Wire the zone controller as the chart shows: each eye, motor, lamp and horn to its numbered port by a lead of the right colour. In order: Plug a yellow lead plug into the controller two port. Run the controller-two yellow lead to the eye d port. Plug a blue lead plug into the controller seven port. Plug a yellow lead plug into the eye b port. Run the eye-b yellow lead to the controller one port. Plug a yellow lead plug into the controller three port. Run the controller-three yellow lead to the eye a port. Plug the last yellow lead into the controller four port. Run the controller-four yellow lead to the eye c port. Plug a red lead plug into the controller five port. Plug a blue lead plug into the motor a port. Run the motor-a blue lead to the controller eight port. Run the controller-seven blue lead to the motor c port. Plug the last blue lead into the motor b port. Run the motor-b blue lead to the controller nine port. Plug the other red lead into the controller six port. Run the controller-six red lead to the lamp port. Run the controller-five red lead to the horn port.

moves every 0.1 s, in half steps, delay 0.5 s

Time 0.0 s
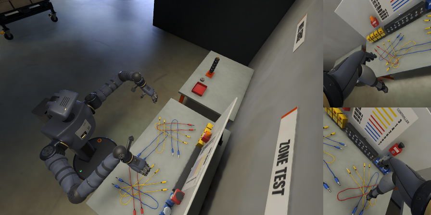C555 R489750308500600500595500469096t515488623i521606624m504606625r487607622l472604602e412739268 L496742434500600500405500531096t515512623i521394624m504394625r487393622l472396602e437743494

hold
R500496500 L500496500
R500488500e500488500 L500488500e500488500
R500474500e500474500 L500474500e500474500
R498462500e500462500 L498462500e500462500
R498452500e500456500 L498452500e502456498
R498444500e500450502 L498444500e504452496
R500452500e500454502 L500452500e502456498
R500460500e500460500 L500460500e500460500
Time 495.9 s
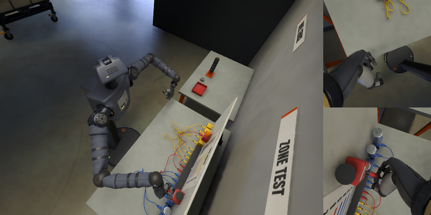C555 R536759276566570528458565437003t519534606i518558608m506545563r490543556l478542551e440736286 L535792487423564497441432543013t517473606i517433608m507457574r490460566l478461560e494726543

R527498490 L506502497
hold
R513496498 L503502500
R510496498 L503502500
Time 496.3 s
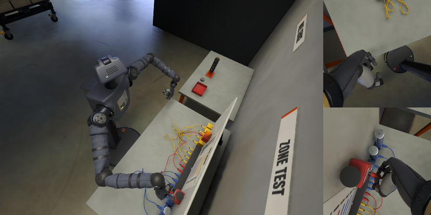C555 R538759275566570527457564437002t517534606i518559608m506545563r490543556l478542551e443736287 L535792487424564497441432543013t517473606i517433608m507457574r490460566l478461560e494726543

R510496498
R504498501
R497498503
R496500504
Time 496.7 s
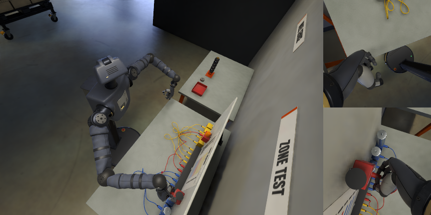C555 R540760273566570526457564437002t516535605i518559608m506545563r490543556l478542551e445736288 L535792487423564497441432543013t518473606i517433608m507457574r490460566l478461560e494726543

hold
hold
Rt502515492i504484491
Rt500507497i501493497
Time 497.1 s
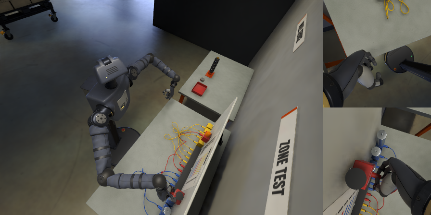C555 R540760273567570526457565437002t516535606i518559608m506545563r490543556l478542551e444736288 L535792487423564497441432543013t517473606i517433608m507457574r490460566l478461560e494726543

Rt500499500i500501500
Rt500498500i500502500
Rt500496501i500503499
Rt500496501i500503499
Rt500493501i499507499m500499504r500499504l500498503
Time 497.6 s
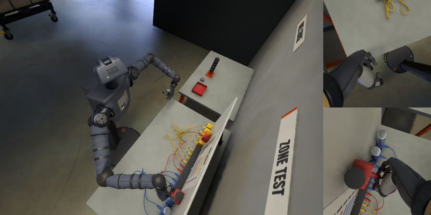C555 R540760274567570527458565436002t517534606i518559608m506545563r490543556l478542551e443736287 L535792487423564497441432543013t517473606i517433608m507457574r490460566l478461560e494726543

Rt500496500m500499506l500499503
Rt500498499i499503500m500500506r500498507l501498506
Rm500500506l500500503
Ri500499500m500500505r500501503l500500503
Rm500499504r500500502l500500502
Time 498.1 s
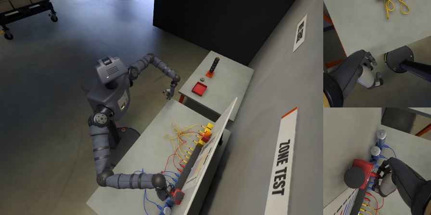C555 R540760274567570527458565436008t517530607i518562608m506545563r490543556l478542551e443736287 L535792487423564497441432543013t518473606i517433608m507457574r490460566l478461560e494726543

Rr500500502
R501498499
R500498497m500500501r500499501l500500501
R496494496r500499501
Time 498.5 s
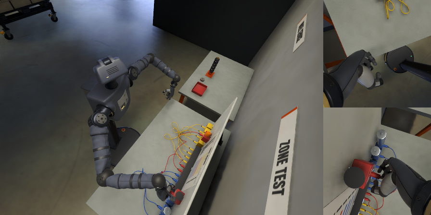C555 R540760274567570527458565436014t517526606i517568608m506544570r490541563l478540556e443736287 L535792487423564497441432543013t518473606i517433608m507457574r490460566l478461560e494726543

R489488495
R477478495l501499501
R466470492500498500500
R452470498500494500500
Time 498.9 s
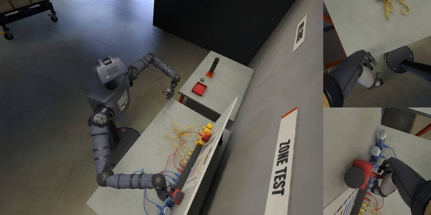C555 R540759274567570527458565436014t517527606i517567608m506543574r490541565l478540558e443736287 L535792487423564497441432543013t517473606i517433608m507457574r490460566l478461560e494726543

R441474509500492500500e439478483
R428486528501486499500
R420494542501480499500
R419506549501476499500
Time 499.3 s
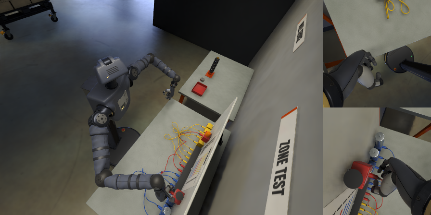C555 R537756273567570527458565436014t517527606i517567608m506543574r490540566l479539559e442735287 L535792487423564497441432543013t517473606i517433608m507457574r490460566l478461560e494726543

R419516552501472499500
R424530552503468497500
R430544549503464497500
R440560545503460497500
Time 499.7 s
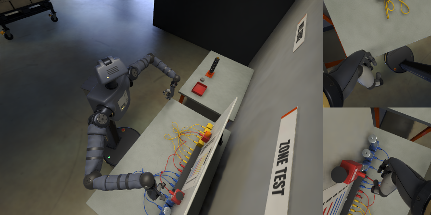C555 R523752276565569532464565433014t517527606i517567608m506543574r490540566l479539560e429731283 L535792487423564497441432543013t517473606i517433608m507457574r490460566l478461560e494726543

R445572539504458496500e459420519
R448578536504460496500
R451578533501464496500
R450578532503468497500
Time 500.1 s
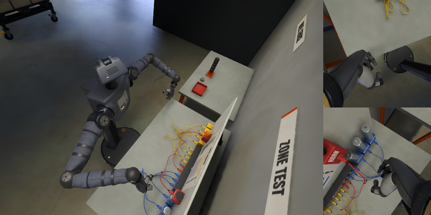C555 R507756288558568545479566428014t517527606i517567608m506543574r490540566l479539560e406717283 L535792487423564497441432543013t517473606i517433608m507457574r490460566l478461560e494726543

R451576533501472499500
R455570532501478499500
R462560527501482499500
R471544519501486499500
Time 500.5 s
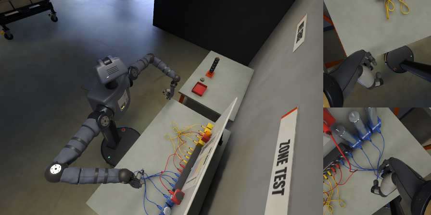C555 R495771297544565561502567426014t517527606i517567608m506543574r490540566l479539560e396699286 L535792487423564497441432543013t517473606i517433608m507457574r490460566l478461560e494726543

R480530512500492500500
R490516507500496500500
hold
hold
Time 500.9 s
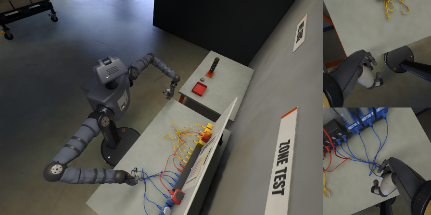C555 R484787304533564570518568429014t517527606i517567608m506543574r490540566l479539560e395697287 L535792487423564497441432543013t518473606i517433608m507457574r490460566l478461560e494726543

hold
hold
hold
hold
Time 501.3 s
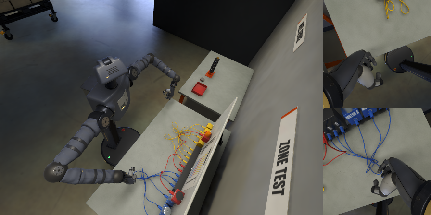C555 R481793307529563572522568431014t517527606i517567608m506543574r490540566l479539560e396698287 L535792487423564497441432543013t517473606i517433608m507457574r490460566l478461560e494726543

hold
hold
hold
hold
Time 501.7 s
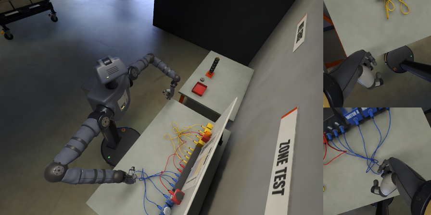C555 R481792307529563572522568430014t517527606i517567608m506543574r490540566l479539560e396698287 L535792487423564497441432543013t517473606i517433608m507457574r490460566l478461560e494726543

hold
hold
hold
hold
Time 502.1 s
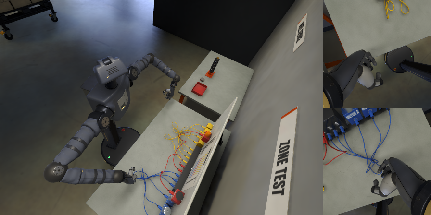C555 R481792307529563572522568430014t517527606i517567608m506543574r490540566l479539560e396698287 L535792487423564497441432543013t517473606i517433608m507457574r490460566l478461560e494726543

done
